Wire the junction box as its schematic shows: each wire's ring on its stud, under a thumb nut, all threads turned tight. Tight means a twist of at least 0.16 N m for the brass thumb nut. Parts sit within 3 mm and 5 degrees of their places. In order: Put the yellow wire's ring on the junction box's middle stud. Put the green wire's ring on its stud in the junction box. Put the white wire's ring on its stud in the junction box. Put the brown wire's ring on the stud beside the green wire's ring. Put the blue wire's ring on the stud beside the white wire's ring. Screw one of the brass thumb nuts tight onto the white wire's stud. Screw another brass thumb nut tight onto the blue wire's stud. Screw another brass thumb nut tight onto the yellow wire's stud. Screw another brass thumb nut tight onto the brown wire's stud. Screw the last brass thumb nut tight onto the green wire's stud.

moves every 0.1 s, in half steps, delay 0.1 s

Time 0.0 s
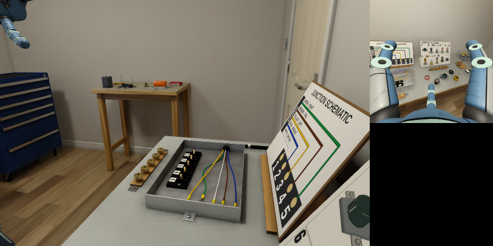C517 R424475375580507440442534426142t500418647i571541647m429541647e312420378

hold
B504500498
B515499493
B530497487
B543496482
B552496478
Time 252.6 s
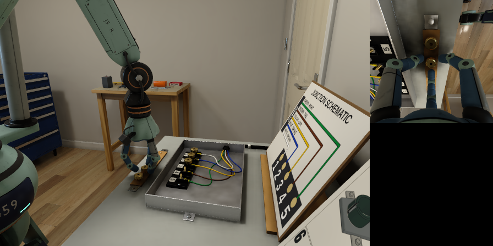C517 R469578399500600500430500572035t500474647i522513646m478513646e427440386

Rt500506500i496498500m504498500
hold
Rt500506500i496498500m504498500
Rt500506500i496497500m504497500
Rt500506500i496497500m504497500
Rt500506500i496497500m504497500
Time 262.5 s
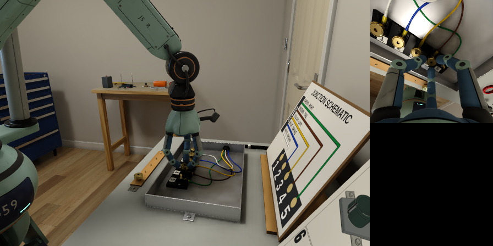C517 R498573393500600500490500401024t500480647i517510646m483510646e437449383

R500500500500388500500
R500500500500388500500
R500500500500390500500
R500500500500390500500
R500500500500390500500
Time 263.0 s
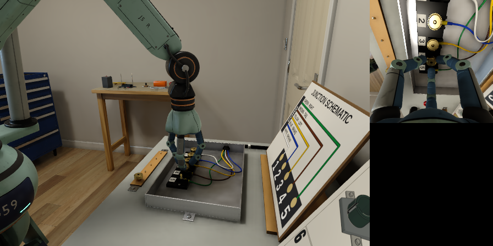C517 R498573393499600500580500440024t500480647i517510646m483510646e437449383

R500500500500386500500
R500500500500388500500
R500500500500390500500
R500500500500390500500
R500500500498388499500
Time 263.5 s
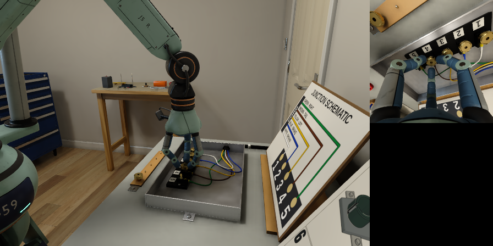C517 R498573393499600500592500540024t500480647i517510646m483510646e437449383

R500500500498390499500
R500500500500390500500
R500500500500388500500
R500500500500388500500
R500500500500388500500
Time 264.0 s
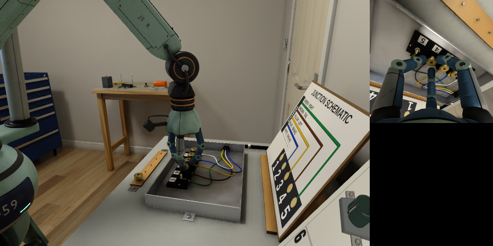C517 R498573393500600500512500599024t500480647i517510646m483510646e437449383

R500500500500390500500
R500500500500390500500
R500500500498388499500
R500502500498388499500
R499506502500388500500
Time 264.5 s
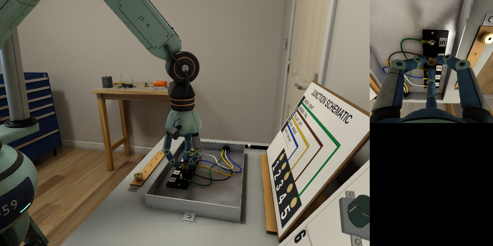C517 R498573393500600500421500561024t500480647i517510646m483510646e437449383

R500510500500396500500
R500506500500434500500
R500502500
hold
hold
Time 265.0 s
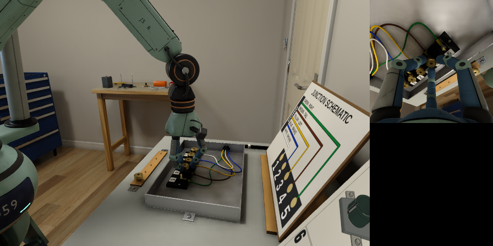C517 R497574393500600500400500505024t500480647i517510646m483510646e438449383

Rt500506499i496498500m504498500
hold
Rt500505500i496498500m504498500
Rt500501500i499499500m500499500
Rt500505498i494496497m505497497
Rt500509495i489493494m510494494
Rt500511494i487492492m512493493
Ri488492493m511493494
R500500500500524500500
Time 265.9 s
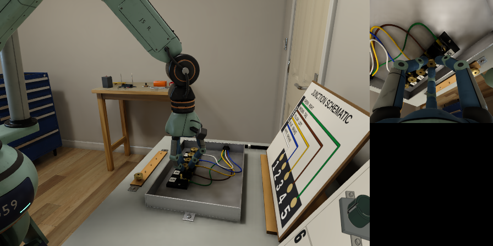C517 R498574393500600500400500505017t500484646i514509646m486508646e438449383

R500500500500568500500
R500500500500600500500t500507497i492495496m507495497
R500500500500610500500i491495496m507494496
R500498500500610500500t500508497i490494495m508493496
R500500500500612500500t500509496i488494494m510493495
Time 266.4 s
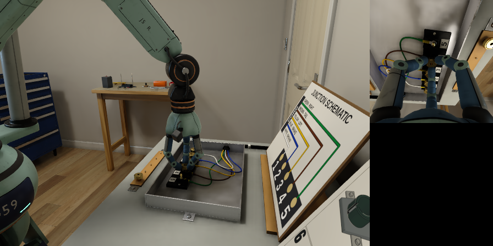C517 R498574393500600500430500572017t500483646i515508646m486509646e438449383

R500500500500610500500t500510495m510492494
R500500500500612500500
R500500500500612500500
R500500500500612500500i488493494
R498500499502612501500
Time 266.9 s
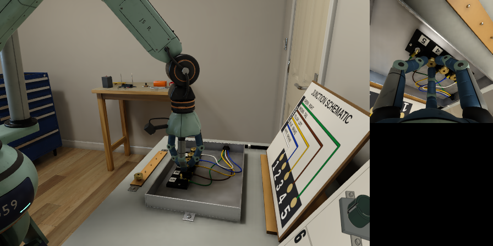C517 R498574393500600499526501597017t500484646i514509646m486509646e438449383

R498500499503612499500
R500500500500612500500
R500500500500610500500
R500500500500610500500
R500498500500612500500
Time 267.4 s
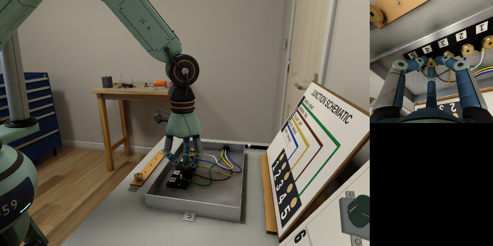C517 R498575393500600500596500526017t500484646i514509646m486509646e438449383

R500500500500612500500
R500500500500610500500
R500500500502612501500
R500500500503612499500
R500498500500610500500
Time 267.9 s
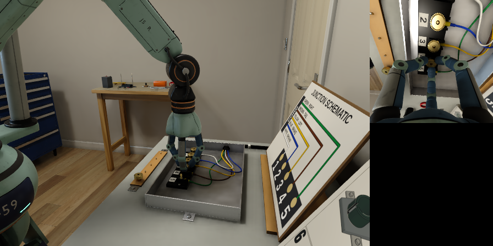C517 R498575393499600500571501430017t500484646i514509646m486509646e438450383

R499500502500612500500
R499500502500610500500
R500498500500612500500
R500500500500612500500
R500500500500610500500
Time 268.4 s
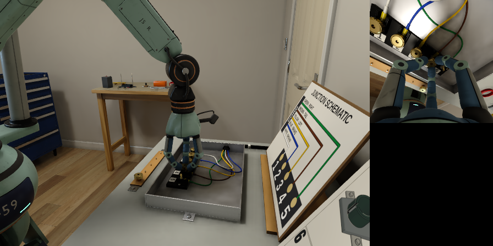C517 R498575393500600500476500403017t500484646i514509646m486509646e438449383

R500500500500610500500
R500500500500612500500
R500498500500586500500
R500498500500542500500
Rt500508497i490493495m507492496
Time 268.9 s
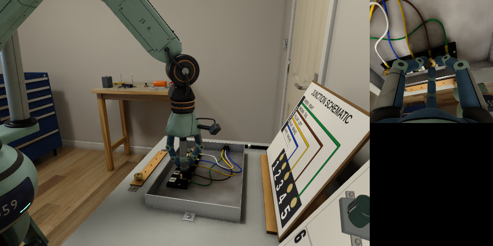C517 R497575393500600500409499458017t500484646i514509646m486509646e438449383

Rt500507498i492494496m505493497
R500500500500500500500t500507497
Ri492495496
hold
Rt500504498i496497498m503497498
Rt500500501i500499500m501500500
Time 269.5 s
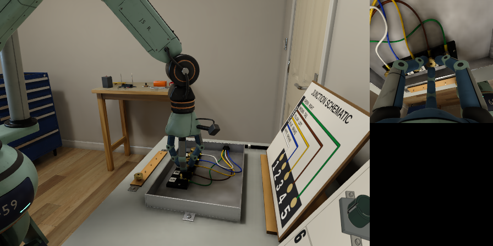C517 R497574393500600500408500460019t500482647i516509647m485509646e438449383

Rt500498500i502501500m498501500
Rt500498500i502501500m498501500
hold
Rt500499500
R500496500500476500500t500499500
R500492500500432500500
R500492500500400500500m499500500
R500496500500388500500
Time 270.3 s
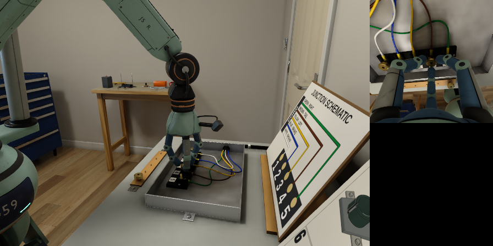C517 R498573393500600500427500432023t500480647i517510647m484510646e437449383

R500498500500390500500
R500500500500390500500
R498500499500390500500
R498500499500388500500
R500500500500388500500
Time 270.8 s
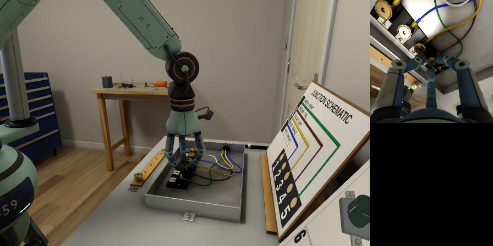C517 R497573393500600500521500402024t500480647i517510647m483510646e437449383

R502500501500388500500
R500500500500390500500
R500500500500388500500
R500500500500390500500
R500500500500388500500
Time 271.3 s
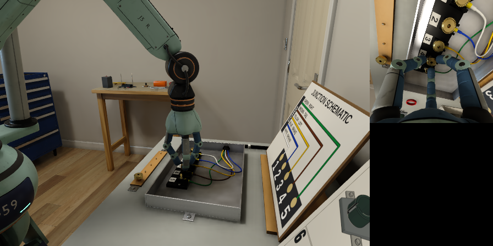C517 R497573393500600500595500469024t500480647i517510647m483510646e437449383

R500500500500388500500
R500500500498390499500
R500500500498390499500
R500500500500388500500
R500500500500388500500
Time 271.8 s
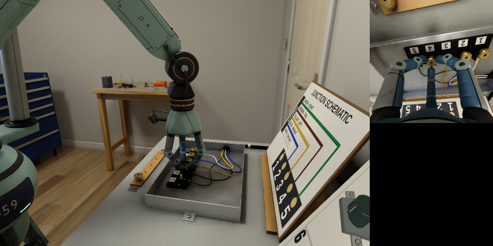C517 R497573393500600500575500566024t500480647i517510647m483510646e437449383

R500500500500388500500
R500500500500388500500
R500500500498390499500
R500500500498390499500
R500500500500390500500
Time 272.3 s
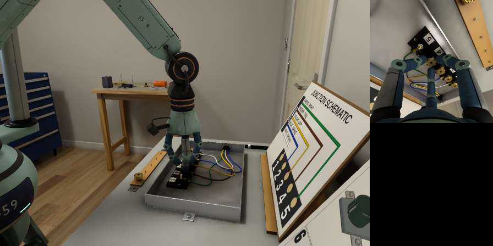C517 R497573393500600500482500598024t500480647i517510647m483510646e437449383

R500500500500388500500
R500500500500388500500
R500502500500388500500
R500508500498388499500
R500510500498414499500
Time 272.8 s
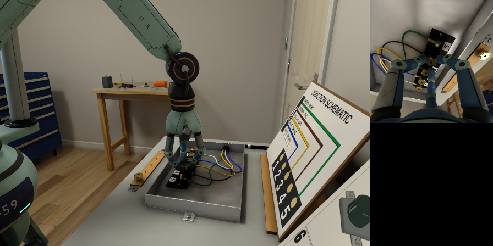C517 R497573393500600500406500534024t500480647i517510647m483510646e437449383

R500506500500458500500
hold
hold
Rt500506500i495498500m504498500
hold
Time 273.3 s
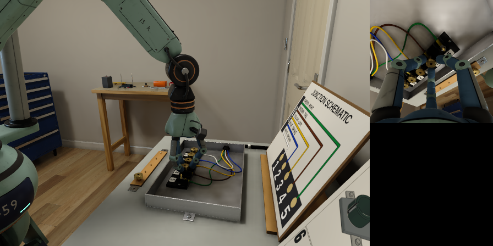C517 R497575393500600500400500505023t500480647i517510647m483510646e438449383

Rt500504500i495497500
Rt500504498i497498498m502499499
Rt500507496i493495495m507496496
Rt500511494i488493493m512493493
R499500502500506500500t500512494i487493493m512493493
R500498500500546500500t500511495
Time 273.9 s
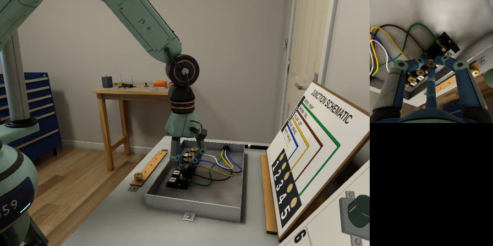C517 R498575393500600500400500506017t500483647i514508646m486508646e438449383

R500498500500588500500
R500498500500608500500m511493494
R499498502500610500500
R499500502500610500500
R500500500500612500500
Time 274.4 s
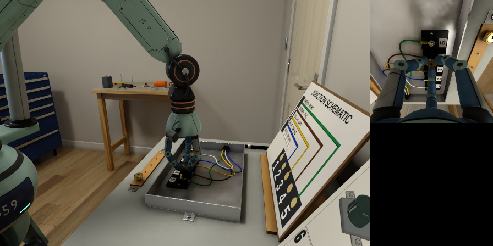C517 R498575393500600500430500572017t500483647i514508646m486509646e438449383

R500498500502610501500
R500498500502610501500
R500498500500612500500
R499500502500612500500
R499500502500612500500m510492494
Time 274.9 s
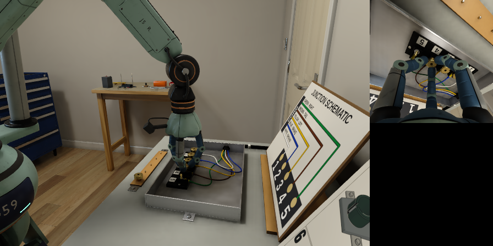C517 R498575393500600500536500593017t500483647i514508646m486509646e438450383

R500498500500612500500
R500498500500610500500
R500498500501612498500
R500500500501612498500
R500500500502612501500
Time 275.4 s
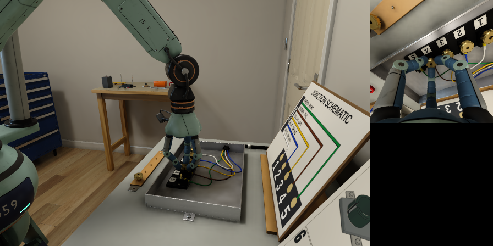C517 R497575393500600500599500516017t500483647i514507646m486509646e438449383

R500498500502610501500i487496493m510491494
R500498500500612500500
R500500500500614500500
R500498500500610500500
R500498500500612500500
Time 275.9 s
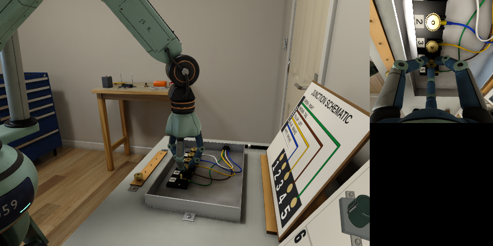C517 R498575393500600500564500423017t500484647i514509646m485508646e438450383

R498500499500612500500
R498498499500614500500i488493494
R498498499500610500500
R498498499500610500500
R498498499500610500500
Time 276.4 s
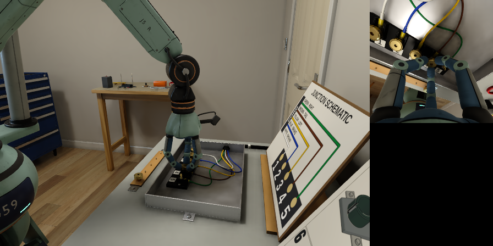C517 R498575393500600500466500406017t500483647i514509646m485507646e438450383

R500500500500612500500
R498500499500604500500m511493494
R498498499500566500500
R500498500500524500500
R499498502500504500500
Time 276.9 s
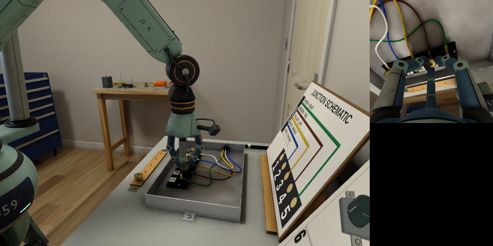C517 R498575393500600500409500460017t500483647i514508646m485508646e438450383

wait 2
Rt500508497i490495495m508495496
Rt500503499i497498499m503498499
Rt500499500i501501500m499500500
R498500499t500497500i502501500m498501500
hold
R500500500
R500498500500492500500
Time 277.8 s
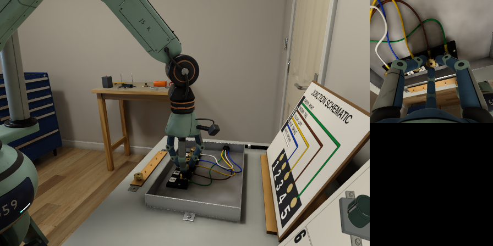C517 R497575393500600500408500460022t500480647i516509647m484509646e438449383

R500494500500454500500
R500492500500414500500
R500494500500394500500
R500498500500388500500i501501500
R500500500500388500500
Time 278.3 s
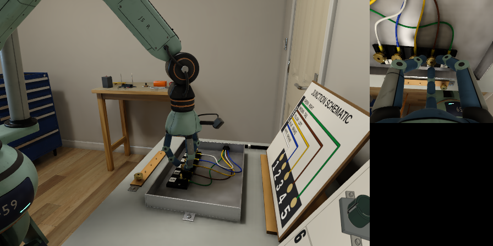C517 R497573393500600500442500419022t500480647i516509647m483509646e437449383

R500500500500388500500m499501501
R500500500500388500500
R500500500500390500500
R500500500500390500500
R500500500500388500500
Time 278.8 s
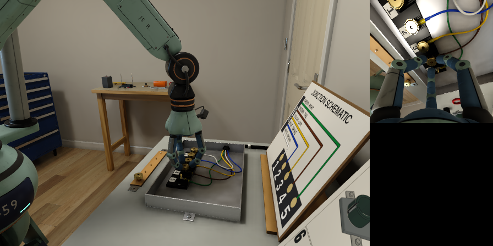C517 R497573393500600500541500409024t500480647i517510647m483510647e437449383

R500500500500388500500
R500500500500388500500
R500500500500390500500
R500500500500388500500
R500500500498388499500
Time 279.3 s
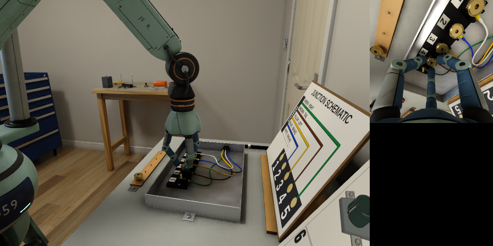C517 R497573393500600500599500489024t500480647i517510647m483510647e437449383

R500500500498390499500
R500500500500388500500
R500500500500390500500
R500500500500390500500
R500500500500388500500
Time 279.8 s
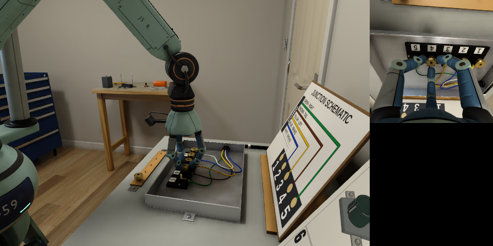C517 R497573393500600500560500580024t500480647i517510647m483510647e437449383

R500500500500390500500
R500500500498388499500
R500500500498388499500
R500500500500390500500
R500500500500390500500
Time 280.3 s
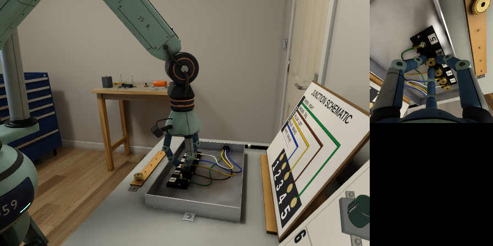C517 R497573393500600500471500596024t500480647i517510647m483510647e437449383

R500500500500388500500
R500504500500390500500
R500510500498396499500
R500508500498434499500
R500502500500478500500
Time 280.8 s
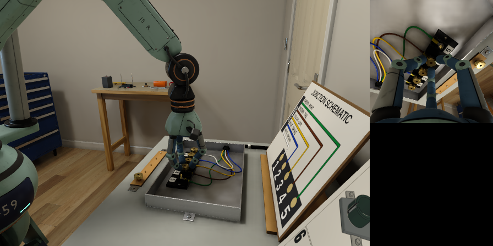C517 R497574393500600500401500515024t500480647i517510647m483510647e437449383

hold
hold
R500500500500500500500t500506500i496497500m505497500
hold
Rt500506500i495497500m506497500
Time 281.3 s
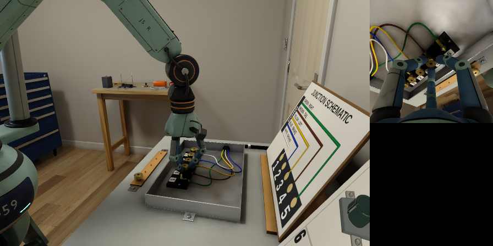C517 R497575393500600500400500505020t500482647i516509647m484509647e438449383

Rt500504498i498499499m504498498
Rt500507496i493496496m508495495
Rt500511494i488493493m512492492
R500500500500508500500t500512494i487492493m513492492
R500500500500546500500
R500500500500588500500
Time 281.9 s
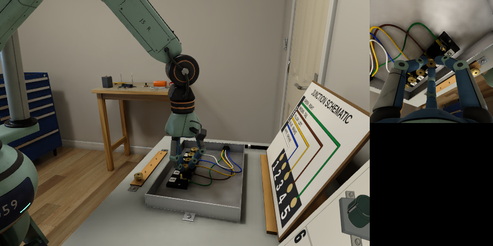C517 R497575393500600500400500507017t500484647i514508646m486509647e438449383

R500500500500606500500m512491493
R500500500500610500500
R500500500500612500500
R500500500500610500500t500510496i490494495m509491495
R500500500500612500500t500508497i492495496m506491496
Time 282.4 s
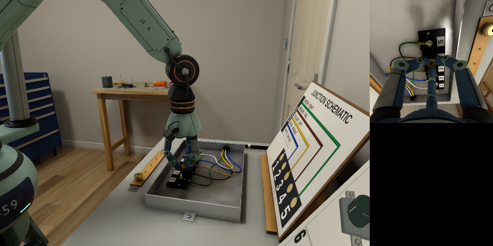C517 R498575393500600500447500585016t500484647i514508646m487510646e438450383

R498500499500612500500t500509496i491495495m508492495
R498500499502612501500t500510495i490494494m510491494
R500500500502610501500t500511495i489493494m512491493
R500500500500612500500t500512495
R500500500500610500500t500511495i489492494
